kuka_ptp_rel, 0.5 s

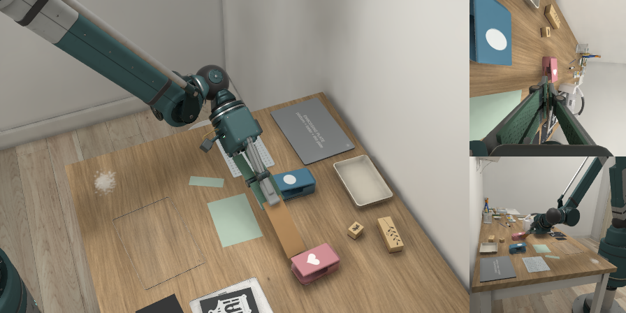R joints -14 29 146 -58 93 2, 750 -86 872, 15 -84 -53, 10 -52 85, 1. Torso joints 20. Camera 405 -849 1952, 22 63 -75, 93 -36 -3

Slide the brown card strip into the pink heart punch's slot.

PTP_REL {A1 0.67, A2 0.84, A3 0.85, A4 -0.01, A5 -0.57, A6 -0.36}
GRIP(0.1)
